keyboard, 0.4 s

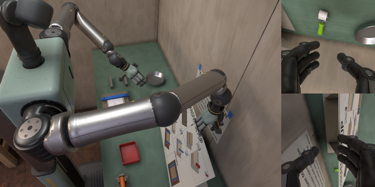R 290 820 508, 0 100 0, -100 0 -9, 35, tips 0 -27 144, 23 26 146, 0 26 146, -23 26 147. L -4 906 927, 67 74 0, -16 15 98, 34, tips 0 27 145, 23 -25 147, 0 -25 147, -23 -25 146. Base. Camera 1108, -2 74 67, 100 2 0

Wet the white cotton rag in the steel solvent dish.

R> a20 f26 s3 x1
